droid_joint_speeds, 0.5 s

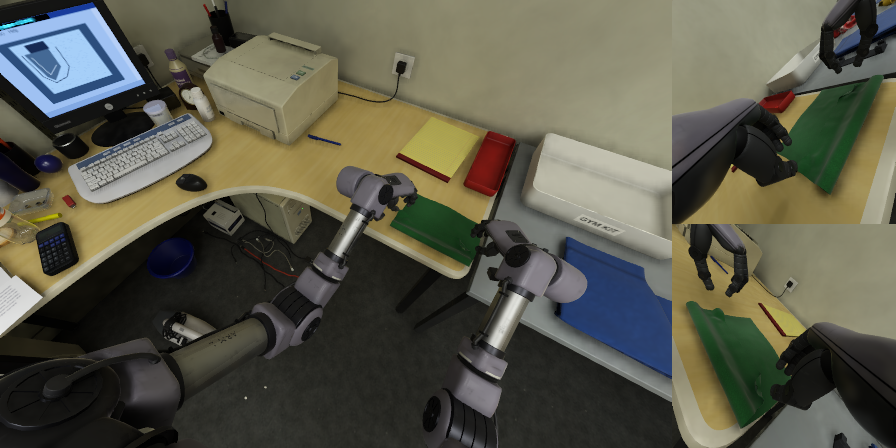R joints 36 -8 80 20 -69 -31, 692 -114 72, 25 17 -95, 79 54 30, 22, tips 15 28 124, 22 66 126, 5 65 125, -12 66 121, -32 66 110. L joints 36 -9 81 19 -69 -30, 690 112 72, 25 -16 -95, -80 52 -30, 22, tips 15 -28 124, 22 -65 125, 5 -65 125, -12 -65 121, -32 -66 110. Torso joints 388. Base. Camera 217 37 676, 44 29 -85, 55 -84 0

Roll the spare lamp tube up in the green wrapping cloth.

[-0.03, 0.04, 0.09, 0.07, 0.00, -0.01, 0.76, 0.000, 0.000, 0.000, 0.000, 0.000, 0.000, 0.000, 0.000, 0.000, 0.000, 0.000, 0.000, 0.000, 0.000, 0.000, -0.03, 0.04, 0.08, 0.07, 0.01, -0.01, 0.77, 0.000, 0.000, 0.000, 0.000, -0.002, 0.000, 0.000, 0.000, 0.000, 0.000, 0.000, 0.000, 0.000, 0.000, 0.000, 0.000, 0.000, 0.000, 0.000]
